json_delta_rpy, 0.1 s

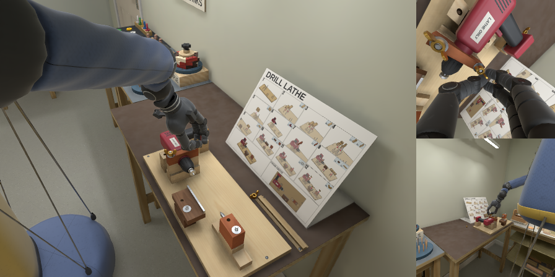R 604 -470 158, 46 1 -89, 74 55 39, 0, tips 0 -8 175, 15 9 179, -15 5 177. Base. Camera 244 -1098 749, 42 66 -63, 85 -53 0

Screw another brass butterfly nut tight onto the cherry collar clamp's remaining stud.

{"arm": {"position": {"x": 1.6, "y": 0.2, "z": 0.5}, "rotation": {"roll": 0.1, "pitch": 1.9, "yaw": 0.3}}}
